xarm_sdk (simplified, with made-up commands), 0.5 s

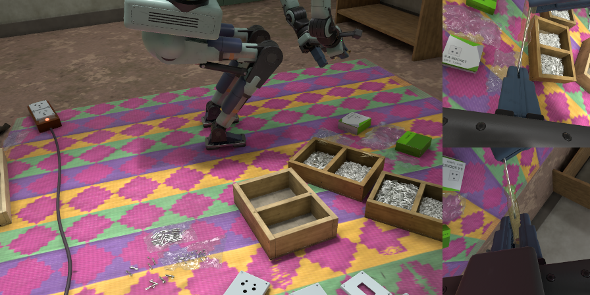R 449 -101 328, 58 52 -62, 8 72 69, 12. L 395 -42 275, 27 -71 -64, -77 -57 30, 1. Camera -115 -1442 829, 6 85 -53, 99 -12 -8
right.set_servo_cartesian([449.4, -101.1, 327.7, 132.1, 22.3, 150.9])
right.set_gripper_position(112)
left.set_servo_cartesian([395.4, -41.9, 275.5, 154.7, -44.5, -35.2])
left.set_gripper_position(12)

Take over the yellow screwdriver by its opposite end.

right.set_servo_cartesian([443.3, -109.3, 332.7, 132.1, 22.3, 150.9])
right.set_gripper_position(420)
left.set_servo_cartesian([395.4, -42.1, 275.7, 154.7, -44.5, -35.1])
left.set_gripper_position(0)
